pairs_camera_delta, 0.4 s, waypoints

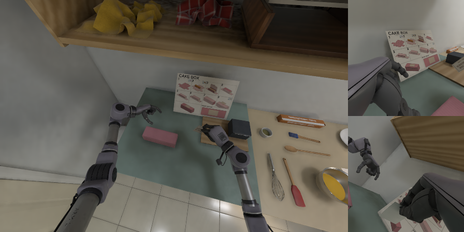R 171 83 670, -40 -17 90, -40 -86 -33, 0, tips 15 39 124, 21 49 125, 5 51 124, -12 42 56, -28 40 52. L -121 6 753, 59 59 55, -51 80 -32, 52, tips 15 -1 124, 25 -92 125, 5 -44 74, -11 -40 66, -27 -37 60. Base. Head 0 57. Camera 786, 0 -54 -84

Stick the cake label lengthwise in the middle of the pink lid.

R: position x=-79 y=-10 z=+6 rotation rx=+1.2 ry=-9.5 rz=-12.6 thumb thumb_x=+2 thumb_y=+15 thumb_z=-6 index index_x=+0 index_y=-5 index_z=-3 middle middle_x=+0 middle_y=-5 middle_z=-3 ring ring_x=+0 ring_y=+0 ring_z=+0 little little_x=+0 little_y=+0 little_z=+0 | L: position x=+0 y=+0 z=+0 grip=-1 thumb thumb_x=+0 thumb_y=+0 thumb_z=+0 index index_x=+0 index_y=+0 index_z=+0 middle middle_x=+0 middle_y=+0 middle_z=+0 ring ring_x=+0 ring_y=+0 ring_z=+0 little little_x=+0 little_y=+0 little_z=+0 | base forward=+0 left=+0 turn_left=+0.0 | head pan=+0.0 tilt=+0.1
